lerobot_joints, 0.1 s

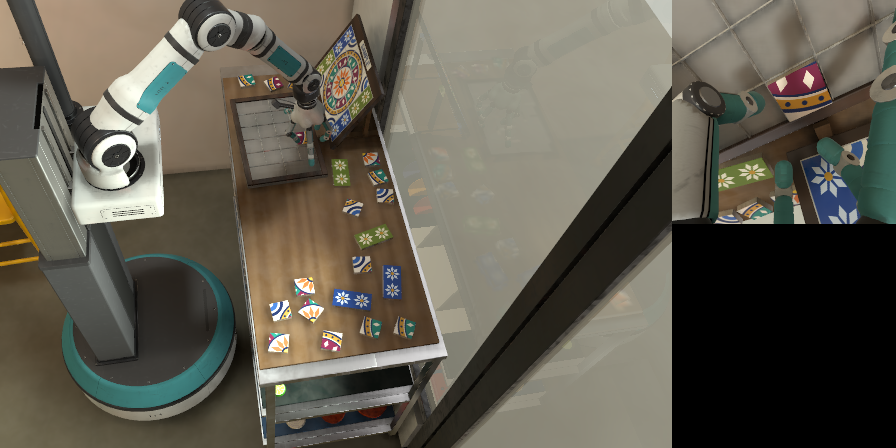R joints -25 47 95 -2 31 16, 595 249 74, 10 2 -99, 97 20 10, 64, tips 0 -39 146, 110 -35 132, 24 32 147, -24 32 147, -110 -35 132. Torso joints 745. Base. Camera 313 -1005 1539, 17 52 -83, 98 -18 9
{"j1.pos": -25.3, "j2.pos": 47.3, "j3.pos": 95.4, "j4.pos": -2.4, "j5.pos": 31.4, "j6.pos": 15.8, "grip.pos": 40, "thumb_x.pos": 0.0, "thumb_y.pos": -39.4, "thumb_z.pos": 146.4, "index_x.pos": 109.6, "index_y.pos": -35.5, "index_z.pos": 132.2, "middle_x.pos": 23.9, "middle_y.pos": 32.4, "middle_z.pos": 146.8, "ring_x.pos": -23.8, "ring_y.pos": 32.3, "ring_z.pos": 146.9, "little_x.pos": -109.6, "little_y.pos": -35.5, "little_z.pos": 132.3, "t1.pos": 744.8, "forward.pos": 0.0, "left.pos": 0.0, "turn_left.pos": 0.0}

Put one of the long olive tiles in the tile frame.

{"j1.pos": -19.3, "j2.pos": 46.3, "j3.pos": 95.3, "j4.pos": 1.0, "j5.pos": 33.0, "j6.pos": -6.6, "grip.pos": 40, "thumb_x.pos": 0.0, "thumb_y.pos": -38.7, "thumb_z.pos": 146.3, "index_x.pos": 113.6, "index_y.pos": -36.5, "index_z.pos": 129.2, "middle_x.pos": 23.8, "middle_y.pos": 32.2, "middle_z.pos": 146.8, "ring_x.pos": -23.4, "ring_y.pos": 32.2, "ring_z.pos": 146.9, "little_x.pos": -113.6, "little_y.pos": -36.5, "little_z.pos": 129.3, "t1.pos": 744.7, "forward.pos": -0.2, "left.pos": 0.0, "turn_left.pos": 0.0}
